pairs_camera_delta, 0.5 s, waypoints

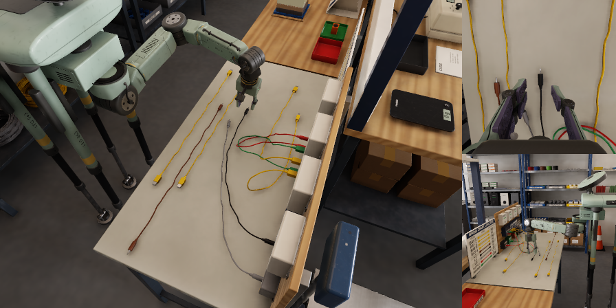R 63 -208 1166, -2 42 91, 91 39 -16, 46. Base. Camera 1664, 0 -61 -79

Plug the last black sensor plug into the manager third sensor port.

position x=+0 y=+3 z=+5 rotation rx=-0.1 ry=-0.7 rz=-1.0 | base forward=+0 left=+0 turn_left=+0.0
